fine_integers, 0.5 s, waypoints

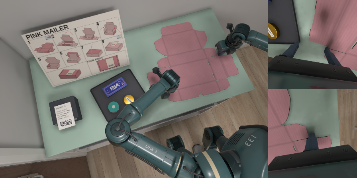R 556 -161 12, 4 -1 -100, -1 -100 1, 0. L 410 241 20, -3 15 -99, 0 -99 -15, 87. Base. Camera 188 422 958, 29 -7 -95, -25 -97 0
55578,-16110,1242,31345,-87,559,0,40963,24050,2030,-29898,-42,447,8744,0,0,0

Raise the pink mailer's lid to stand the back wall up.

54528,-18220,2469,31286,-945,971,0,41661,22414,3316,-29994,1109,-288,8823,-7,-14,-2
